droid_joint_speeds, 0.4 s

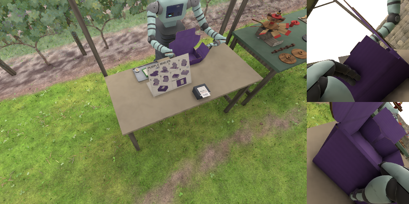R joints 45 23 -21 68 99 -97 -39, 530 -117 800, 2 2 -100, 0 100 2, 4, tips 12 42 104, 18 58 105, 4 60 104. L joints 28 26 13 66 135 -110 -51, 501 253 852, 16 -66 -74, -17 71 -68, 65, tips 13 0 104, 18 -78 106, 3 -77 105. Torso joints 248. Base. Camera 1645 -672 1964, -51 12 -85, 29 96 -3

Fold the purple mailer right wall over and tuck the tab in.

[0.00, 0.00, 0.00, 0.01, 0.00, 0.00, 0.01, 1.00, 0.000, 0.000, 0.000, 0.000, 0.000, 0.000, 0.000, 0.000, 0.000, 0.22, -0.19, -0.24, -0.06, 0.00, -0.03, 0.03, 0.19, 0.000, 0.000, 0.000, 0.000, 0.000, 0.000, 0.000, 0.000, 0.000, 0.000, 0.000, 0.000, 0.000]
